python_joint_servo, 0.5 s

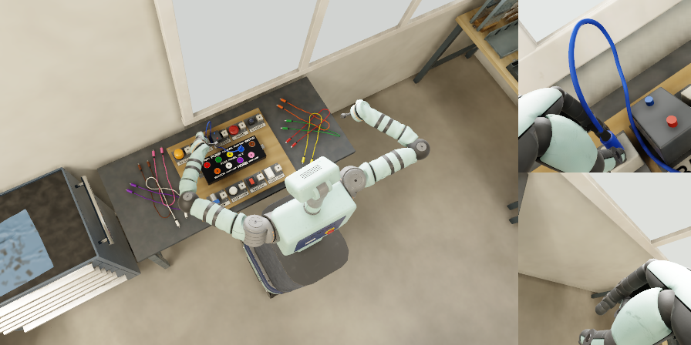R joints 117 121 -108 130 -149 103 -145, 357 -501 1061, -17 -19 -97, 77 -64 0, 11, tips 13 23 104, 13 55 105, 5 37 63. L joints 71 55 -75 79 77 -41 65, 633 192 871, 0 -31 -95, -100 3 0, 0, tips 14 -31 103, 14 -50 105, 5 -38 53. Torso joints 245. Base. Camera -148 458 2694, 26 -22 -94, -47 -88 7
right.servo_j([2.049, 2.110, -1.893, 2.266, -2.608, 1.803, -2.536])
right.gripper.move(0.011)
right.move_thumb(0.013, 0.023, 0.104)
right.move_index(0.013, 0.055, 0.105)
right.move_middle(0.005, 0.037, 0.063)
left.servo_j([1.243, 0.959, -1.312, 1.381, 1.343, -0.714, 1.139])
left.gripper.move(0.000)
left.move_thumb(0.014, -0.031, 0.103)
left.move_index(0.014, -0.050, 0.105)
left.move_middle(0.005, -0.038, 0.053)
torso.move(0.245)
base.move(0.000, 0.000, 0.000)

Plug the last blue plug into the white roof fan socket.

right.servo_j([2.050, 2.115, -1.889, 2.269, -2.609, 1.807, -2.540])
right.move_index(0.013, 0.056, 0.106)
left.servo_j([1.251, 0.969, -1.310, 1.400, 1.352, -0.736, 1.151])
left.move_thumb(0.015, -0.051, 0.095)
left.move_index(0.017, -0.027, 0.095)
